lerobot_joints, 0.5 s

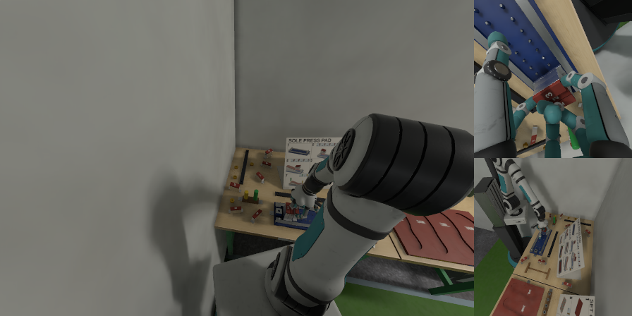R joints 40 4 140 12 39 -116, 329 -185 886, 5 12 -99, 39 91 13, 80, tips 0 -107 138, 33 -11 148, -9 -13 117, 13 -18 90, -34 -12 148. Torso joints 623. Base. Camera 21 167 1574, 71 -16 -69, -23 -97 0
{"j1.pos": 40.2, "j2.pos": 4.3, "j3.pos": 139.5, "j4.pos": 11.5, "j5.pos": 39.2, "j6.pos": -116.4, "grip.pos": 51, "thumb_x.pos": 0.0, "thumb_y.pos": -107.3, "thumb_z.pos": 138.2, "index_x.pos": 33.0, "index_y.pos": -11.3, "index_z.pos": 147.6, "middle_x.pos": -9.0, "middle_y.pos": -12.5, "middle_z.pos": 116.6, "ring_x.pos": 12.6, "ring_y.pos": -17.7, "ring_z.pos": 90.3, "little_x.pos": -33.9, "little_y.pos": -11.7, "little_z.pos": 147.8, "t1.pos": 623.1, "forward.pos": 0.0, "left.pos": 0.0, "turn_left.pos": 0.0}

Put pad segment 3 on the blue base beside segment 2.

{"j1.pos": 39.9, "j2.pos": 6.0, "j3.pos": 139.6, "j4.pos": 12.1, "j5.pos": 37.6, "j6.pos": -117.2, "grip.pos": 51, "thumb_x.pos": 0.0, "thumb_y.pos": -107.0, "thumb_z.pos": 138.6, "index_x.pos": 19.3, "index_y.pos": -10.4, "index_z.pos": 142.8, "middle_x.pos": -10.2, "middle_y.pos": -14.2, "middle_z.pos": 113.0, "ring_x.pos": 12.2, "ring_y.pos": -16.8, "ring_z.pos": 93.1, "little_x.pos": -18.9, "little_y.pos": -9.7, "little_z.pos": 142.8, "t1.pos": 623.2, "forward.pos": -0.1, "left.pos": -0.1, "turn_left.pos": 0.0}
